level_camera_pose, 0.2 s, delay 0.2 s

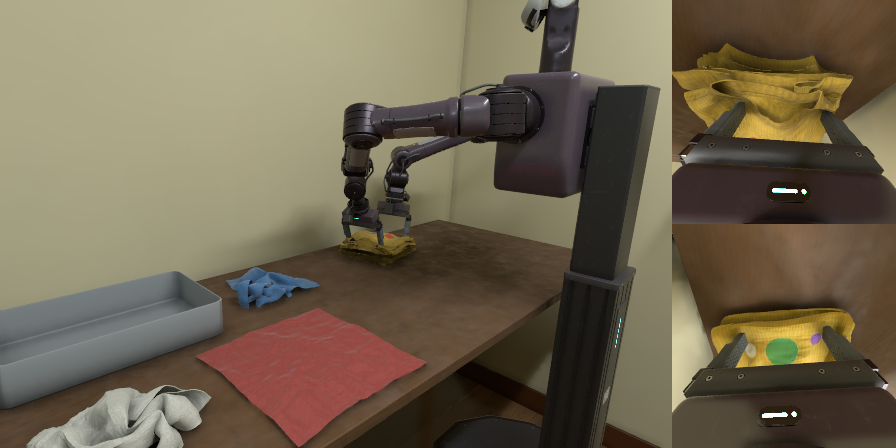R 203 428 1534, -11 98 -17, 85 0 -52, 110. L 104 414 1411, 19 93 32, -86 0 52, 110. Base. Camera 1271, 0 25 97, 100 -2 0
R551607633489598483585500448110 L526604603519593532414500552110 B500500500

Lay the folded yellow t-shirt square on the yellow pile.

R551607634489598483585500448110 L526604602520593532415500552110
